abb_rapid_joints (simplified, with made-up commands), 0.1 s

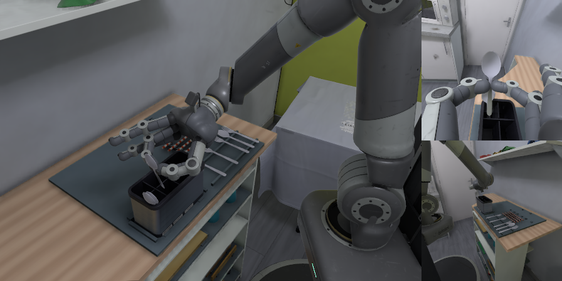R joints 19 6 -23 134 49 95 -84, 501 -35 220, 60 73 -31, 79 -60 11, 0, tips 0 -15 158, 30 98 176, 0 9 160, -30 98 175. Torso joints 566. Base. Camera 404 475 681, -3 -80 -60, -100 2 2
MoveAbsJ [19.0,5.9,-22.7,133.9,49.4,94.8,-83.9], v10, fine, tool0;
g_MoveTo 0.0;
Set_thumb [0.0,-14.6,157.9];
Set_index [30.3,98.1,175.5];
Set_middle [0.0,8.6,160.5];
Set_ring [-30.3,98.1,175.4];
Set_torso [565.8];
Set_base [0.0,0.0,0.0];

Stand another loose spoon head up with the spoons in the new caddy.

MoveAbsJ [19.4,10.9,-21.4,134.4,52.4,97.1,-94.2], v200, fine, tool0;
g_MoveTo 0.1;
Set_thumb [0.0,-9.4,155.0];
Set_index [30.3,98.0,175.6];
Set_middle [0.0,1.0,156.4];
Set_ring [-30.3,98.0,175.4];
